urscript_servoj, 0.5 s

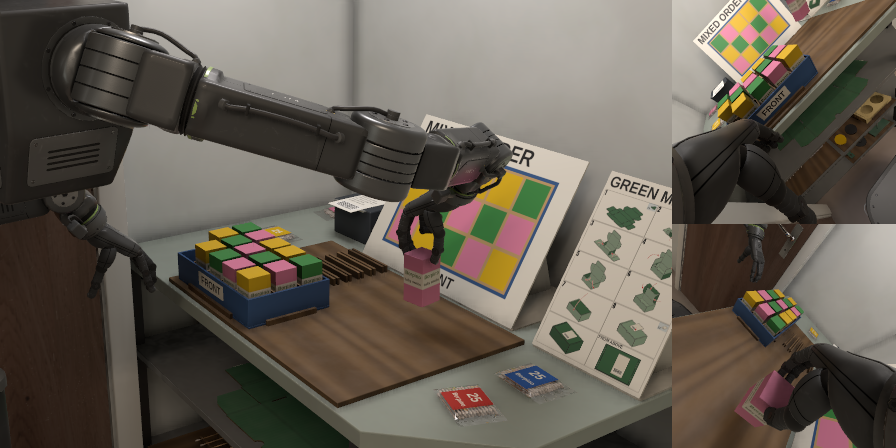R joints 67 41 -78 63 113 -69 -81, 565 -216 147, 1 0 -100, -4 100 -1, 37, tips 13 14 104, 20 64 105, 5 64 105, -9 34 51, -18 33 46. L joints -45 9 -9 140 0 -62 1, 240 156 53, -8 0 -100, -98 21 8, 81, tips 13 10 103, 18 -89 104, 3 -90 105, -11 -90 102, -24 -88 86. Torso joints 798. Base. Camera -448 -1187 678, 62 72 -33, 76 -65 0
servoj([1.1733, 0.7158, -1.3668, 1.1041, 1.9735, -1.2109, -1.4126]) # right
rq_move(137) # right
set_thumb([0.013, 0.014, 0.104]) # right
set_index([0.020, 0.064, 0.105]) # right
set_middle([0.005, 0.064, 0.105]) # right
set_ring([-0.009, 0.034, 0.051]) # right
set_little([-0.018, 0.033, 0.046]) # right
servoj([-0.7876, 0.1512, -0.1598, 2.4469, -0.0013, -1.0790, 0.0130]) # left
rq_move(0) # left
set_thumb([0.013, 0.010, 0.103]) # left
set_index([0.018, -0.089, 0.104]) # left
set_middle([0.003, -0.090, 0.105]) # left
set_ring([-0.011, -0.090, 0.102]) # left
set_little([-0.024, -0.088, 0.086]) # left
set_torso([0.798])
set_base([0.000, 0.000, 0.0000])

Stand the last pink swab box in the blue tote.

servoj([1.2631, 0.7133, -1.4391, 1.4868, 1.8439, -1.0710, -0.9473]) # right
rq_move(183) # right
set_thumb([0.013, 0.021, 0.104]) # right
set_index([0.020, 0.060, 0.105]) # right
set_middle([0.005, 0.061, 0.105]) # right
set_ring([-0.009, 0.035, 0.050]) # right
set_little([-0.018, 0.034, 0.045]) # right
set_base([0.000, 0.000, -0.0003])
